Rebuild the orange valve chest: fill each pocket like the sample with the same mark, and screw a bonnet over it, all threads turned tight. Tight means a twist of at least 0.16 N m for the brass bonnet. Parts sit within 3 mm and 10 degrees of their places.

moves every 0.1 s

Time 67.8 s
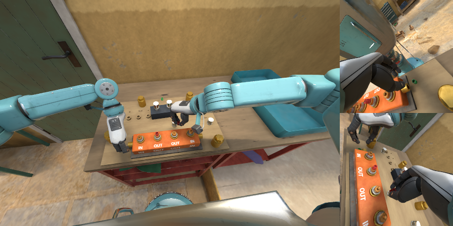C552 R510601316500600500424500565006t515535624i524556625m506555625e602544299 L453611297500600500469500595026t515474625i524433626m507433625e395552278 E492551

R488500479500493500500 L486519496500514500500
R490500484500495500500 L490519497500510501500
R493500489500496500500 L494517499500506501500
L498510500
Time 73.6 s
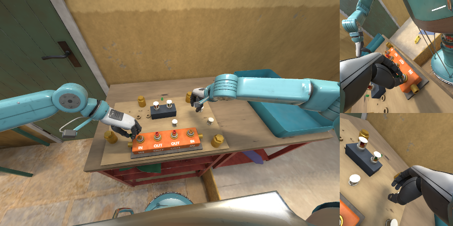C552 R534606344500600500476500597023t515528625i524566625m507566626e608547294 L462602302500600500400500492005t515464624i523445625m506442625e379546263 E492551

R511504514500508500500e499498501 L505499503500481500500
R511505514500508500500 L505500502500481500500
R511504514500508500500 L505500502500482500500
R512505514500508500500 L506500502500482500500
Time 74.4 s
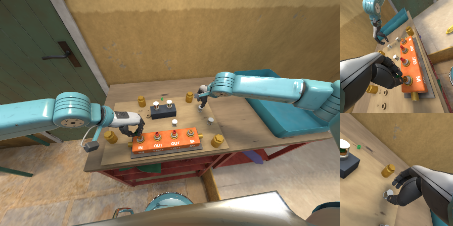C552 R543610356500600500500500600035t515522625i524571626m507572626e607549295 L466601304500600500419500442005t515464624i523445625m506442625e380546263 E492551

R509512511500506499500t500498500 L505500502500484499500
R506511507500504499500 L504499501501488499500
R503508503500502500500 L502500501500492500500
R501505501
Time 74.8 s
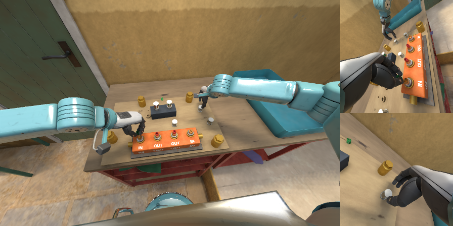C552 R546615359500600500506500600039t515520625i524573626m507574626e605551296 L468601305500600500431500428005t515464624i523445625m506442625e381548265 E492551

hold
hold
hold
R500504500 L500506498
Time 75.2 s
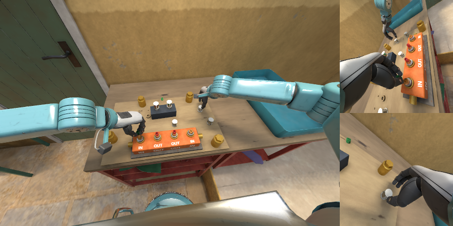C552 R546615359500600500506500600039t515520625i524573626m507574626e605551296 L468602305500600500431500427005t515464624i523445625m506442625e382549265 E492551

R500508500 L500512497
R500510500 L499512498
R500510500 L499508499
R500512500 L500505500
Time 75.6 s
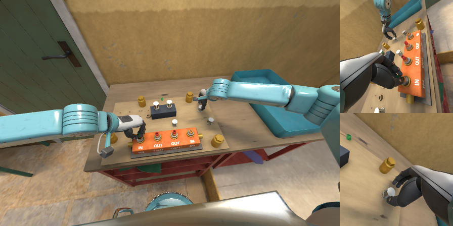C552 R546620359500600500506500600039t515520625i524573625m507574626e605553296 L468606304500600500431500427005t515464624i523445625m506442625e381551264 E492551

R500514500e497503501 L500504500
R500511500 L500504500
R500506500 L500503500
R500503500 Lt500494498i499504499m500502500
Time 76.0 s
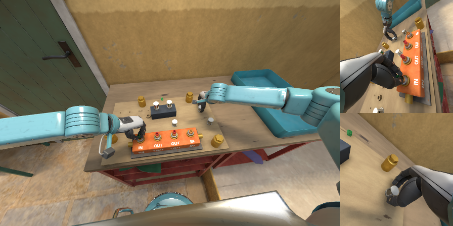C552 R546624359500600500506500600039t515520625i524573626m507574626e604554296 L468607304500600500431500427005t515464624i523445625m506442625e382552264 E492551

hold
hold
Rt500504500i500497500m500496500 Lt500496499i500503499m500502499
Rt500506500i500495500m500494500 Lt500499500i500501500m500501500
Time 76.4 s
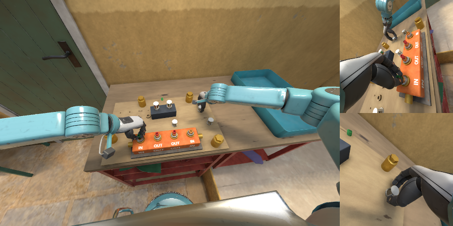C552 R546624359500600500506500600035t515522625i524572626m507572626e604554296 L468607304500600500431500427005t514464624i524445626m506442626e382552264 E492551

Rt500506500i500495500m500494500 Lt500501500i500499500m500499500
Rt500505500i500494500m500494500 Lt501501500i500498500
Rt500505500i500494500m500494500 Lt501502500i500498500m500498500
Rt500505500i500494500m500494500 Lt500502500i500497500m500497500
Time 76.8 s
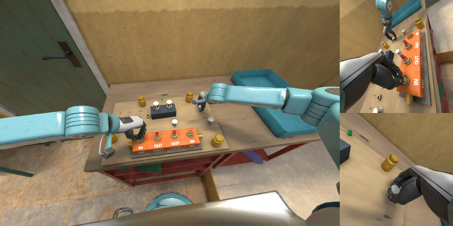C552 R546624359500600500506500600021t515528625i524565626m507564626e604554296 L468607304500600500431500427009t515466624i524443626m506440626e382552264 E492551

Rt500505500i500494500m500494500 Lt500505500i500493500m500494500
Rt500502499i500499499m500498499 Lt500506500i500492500
Rt501507498i499498499m500498498
Rt501508498i499498499
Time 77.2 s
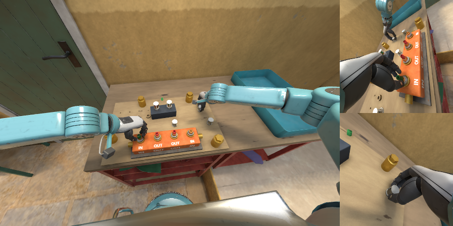C552 R546624359500600500506500600019t515529625i524563625m507562625e604554296 L468607304500600500431500427022t514471624i524435626m506434626e382552264 E492551

Rt501508498i499496499m499497499
Rm499496499
R500499500
R500493500 L500498500
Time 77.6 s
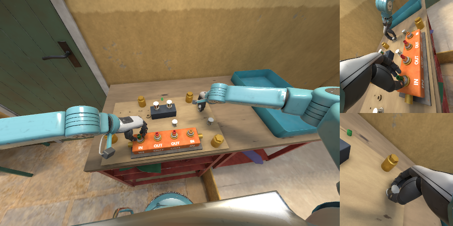C552 R546624359500600500506500600019t515529624i524564626m506562625e604554296 L468607304500600500431500427022t514472624i524434626m506434626e382552264 E492551

R499485499 L500495500
R496474495500498500500 L500490500
R492466490500494500500 L499487500
R485464481500489500500 L495486500500498500500e497488499
